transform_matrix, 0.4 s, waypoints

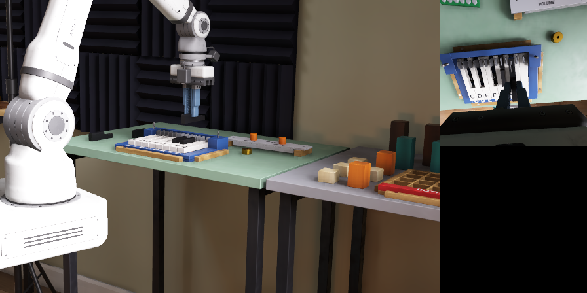R 521 70 889, -1 0 -100, 25 -97 0, 11. Base. Camera -552 -1255 1119, 65 73 -18, 75 -66 3
matrix: 0.969 0.247 -0.008 0.521 0.247 -0.969 -0.002 0.070 -0.008 0.000 -1.000 0.889; gripper: 0.011
base: 0.000 0.000 0.000

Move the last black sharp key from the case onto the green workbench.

matrix: 0.969 0.248 -0.009 0.545 0.248 -0.969 -0.002 -0.026 -0.009 0.000 -1.000 0.864; gripper: 0.008
